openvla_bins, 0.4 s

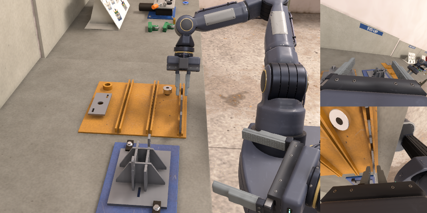R 75 -49 1302, -5 100 4, 100 5 -5, 18. L 125 89 632, -84 -24 48, 51 -66 56, 110. Base. Camera 736, 2 -84 -54

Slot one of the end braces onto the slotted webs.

128 151 143 129 127 128 43 128 128 128 128 128 128 255 128 128 128
